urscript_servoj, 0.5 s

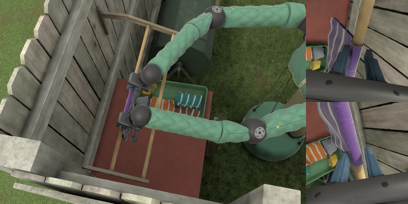R joints 101 10 -84 51 -117 88 -26, 1107 -44 568, 49 -23 -84, 77 -34 54, 29. L joints 94 10 -58 33 66 -77 -94, 1187 137 569, 49 -22 -84, 77 -34 54, 29. Torso joints 847. Base. Camera 1044 626 1820, -2 -42 -91, -97 21 -8
servoj([1.7646, 0.1736, -1.4710, 0.8976, -2.0348, 1.5392, -0.4582]) # right
rq_move(189) # right
servoj([1.6467, 0.1762, -1.0165, 0.5765, 1.1590, -1.3506, -1.6473]) # left
rq_move(187) # left
set_torso([0.847])
set_base([0.000, 0.000, 0.0000])

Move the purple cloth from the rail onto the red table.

servoj([1.7643, 0.1717, -1.4715, 0.8918, -2.0338, 1.5398, -0.4629]) # right
rq_move(201) # right
servoj([1.6482, 0.1741, -1.0157, 0.5716, 1.1589, -1.3516, -1.6491]) # left
rq_move(199) # left
set_base([0.000, 0.000, -0.0001])
